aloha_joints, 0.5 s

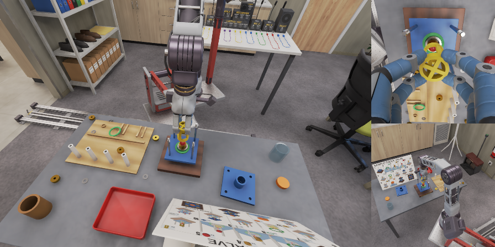R joints 29 10 107 0 64 3, 719 -226 997, -1 1 -100, 84 -54 -1, 18, tips 19 -15 146, 18 19 146, -18 19 146, -18 -17 146. Torso joints 291. Base. Camera 1062 -397 1422, -60 31 -73, 43 90 4
[0.511, 0.173, 1.866, 0.003, 1.112, 0.056, 0.14, 0.019, -0.015, 0.146, 0.018, 0.019, 0.146, -0.018, 0.019, 0.146, -0.018, -0.017, 0.146, 0.291, 0.000, 0.000, 0.000]

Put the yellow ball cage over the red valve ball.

[0.510, 0.191, 1.907, 0.001, 1.050, 0.058, 0.03, 0.019, -0.004, 0.142, 0.019, 0.004, 0.140, -0.017, 0.003, 0.140, -0.017, -0.003, 0.141, 0.291, 0.000, 0.000, 0.000]
